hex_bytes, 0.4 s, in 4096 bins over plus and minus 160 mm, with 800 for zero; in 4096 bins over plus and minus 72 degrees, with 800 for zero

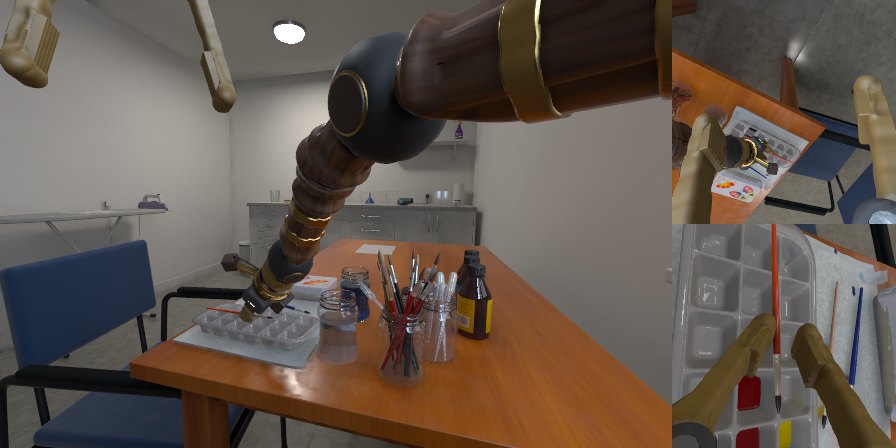R -170 242 579, -47 65 59, 49 -37 79, 15. L -142 -78 219, 0 100 0, -88 0 -48, 100. Camera 286, 0 11 99, 100 -1 0

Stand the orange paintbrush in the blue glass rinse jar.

7FA8058028047F87FEFF5800800800800800800000
